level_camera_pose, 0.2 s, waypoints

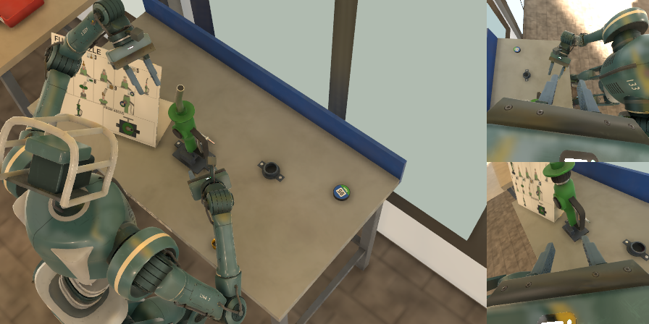R -246 1608 938, -33 55 77, 93 4 37, 53. L -341 1279 1005, 36 74 -57, -83 -2 -55, 38. Base. Camera 1826, -7 86 51, 100 8 0
R439902484467555577593504537053 L415820501536574443417498445038 B500500500

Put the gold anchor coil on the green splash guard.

R442914473467555577593504537053
